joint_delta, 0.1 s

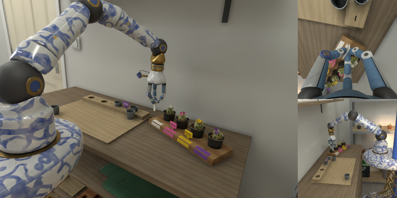R joints -12 48 -37 81 30 62 -10, 593 -100 122, 0 0 -100, 94 -35 0, 0, tips 0 -10 146, 6 4 145, -6 4 145. Torso joints 594. Base. Camera -167 -523 435, 81 49 -33, 53 -84 5

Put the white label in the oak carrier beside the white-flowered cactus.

R539522498492513488472500t500512493i486490491m514491490 B500500500
